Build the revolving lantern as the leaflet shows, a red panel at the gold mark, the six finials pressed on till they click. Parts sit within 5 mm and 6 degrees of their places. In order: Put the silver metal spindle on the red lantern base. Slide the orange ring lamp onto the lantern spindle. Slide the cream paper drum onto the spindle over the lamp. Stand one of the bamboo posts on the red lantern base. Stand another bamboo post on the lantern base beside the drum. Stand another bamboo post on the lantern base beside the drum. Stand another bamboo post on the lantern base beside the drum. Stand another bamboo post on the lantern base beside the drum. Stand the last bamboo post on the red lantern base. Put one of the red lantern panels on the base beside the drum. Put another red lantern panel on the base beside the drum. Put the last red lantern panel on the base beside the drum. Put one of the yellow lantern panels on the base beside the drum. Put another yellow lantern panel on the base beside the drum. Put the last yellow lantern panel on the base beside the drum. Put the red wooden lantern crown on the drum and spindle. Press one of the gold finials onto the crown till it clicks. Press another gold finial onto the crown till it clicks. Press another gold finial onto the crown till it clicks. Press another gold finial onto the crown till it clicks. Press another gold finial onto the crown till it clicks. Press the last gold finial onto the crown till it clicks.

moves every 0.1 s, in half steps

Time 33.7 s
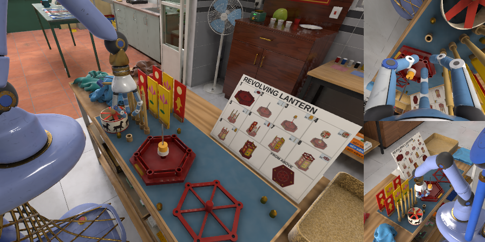C538 R451609403506599484563508577027t500478646i518511646m481511645e399487385

R422508578524504509500
R424508577520504508500
R426508576514504506500
R440508561509504503500
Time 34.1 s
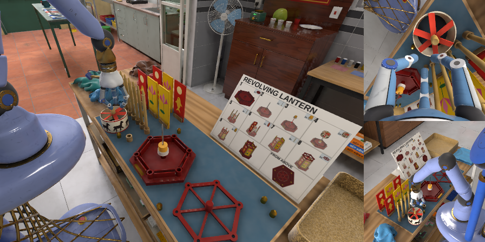C538 R435611419501600497565501576031t500476647i520512646m480512647e395487385

R456506546
R477502526
R490500509503500501500
R498500501
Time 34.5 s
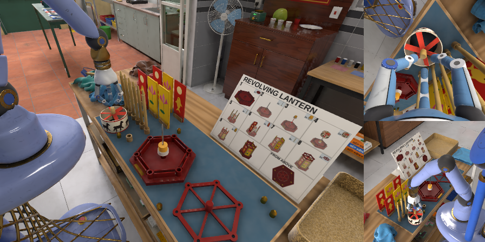C538 R429612426501600499566500575031t500476647i520512646m480512647e393487386

hold
R500502500
R501514497501500502500
R503530495
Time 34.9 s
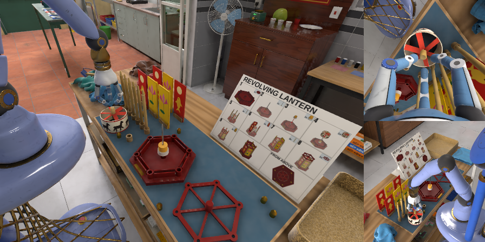C538 R429613426500600500566500575031t500476647i520512646m480512647e393488387

R503542495501502502500
R501544497t500502500i499499500m501499500
R500534500500500500500t500506500i496498500m504497500
R500522500
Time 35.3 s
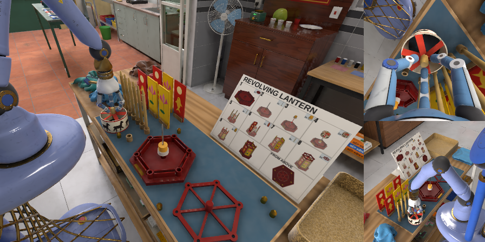C538 R429622425499600500566501575028t500479647i519511646m481511647e397491393

R500512500t500506500i496498500m505497500
Rt500506500i496498500m505498500
R500500500t500506500i496498500m505498500
Rt500506500i496498500m505497500
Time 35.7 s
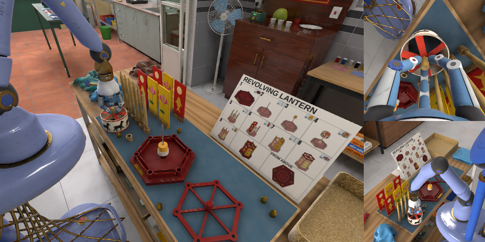C538 R429623425499600500566501575016t500486647i515509647m486509647e397492394

Rt500503498i498499499m503498498
Rt500509495i490494495m510494494
Rt500515491i483490489m518489488
Rt500517491i480488487m520488487
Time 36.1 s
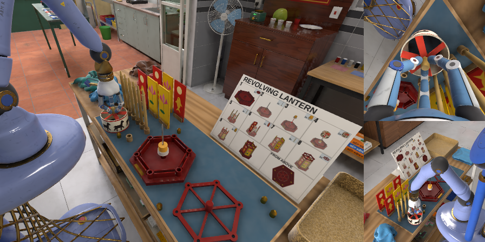C538 R429623425499600500566501575013t500487647i513508646m487508646e397492394

hold
R500492500
R500482500
R500468500
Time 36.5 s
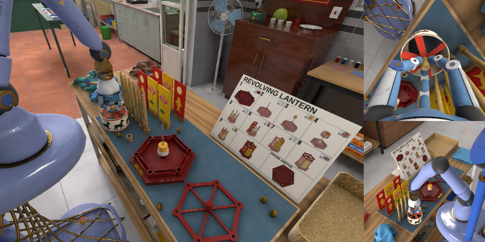C538 R429621425499600500566501575013t500488646i513508646m487508646e397491393

R501458497
R509444489
R521432474
R536430455
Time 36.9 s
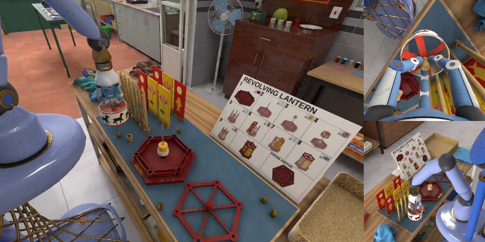C538 R431610423499600500566500575013t500488646i513508646m487508646e394486383

R545434439
R554440432
R557444429
R559448430
